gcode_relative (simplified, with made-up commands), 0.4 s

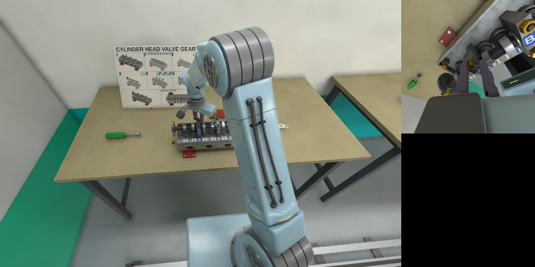R 555 152 142, 0 0 -100, -52 -85 0, 19. Base. Camera 17 178 674, 64 -5 -76, -8 -100 0

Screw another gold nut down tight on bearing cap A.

G91 G1 X1.3 Y1.3 Z11.0 A0.0 B0.0 C0.0 S28.2
